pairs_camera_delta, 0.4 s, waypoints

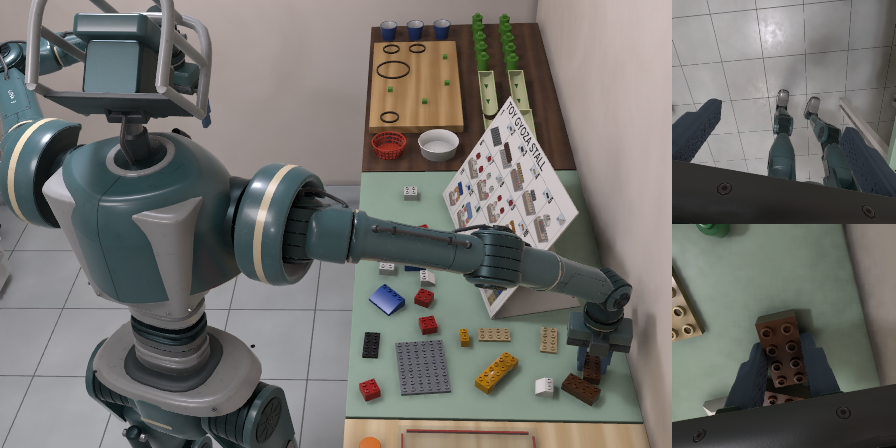R 491 271 1538, 7 75 66, 97 11 -23, 31. L -324 -225 1674, 6 76 65, 93 20 -32, 110. Base. Camera 1257, -6 -75 -65

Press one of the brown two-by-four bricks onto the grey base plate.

R: position x=-11 y=-31 z=-27 rotation rx=-0.2 ry=-0.5 rz=-0.2 grip=-31 | L: position x=+0 y=+0 z=+0 | base forward=+0 left=+0 turn_left=+0.0
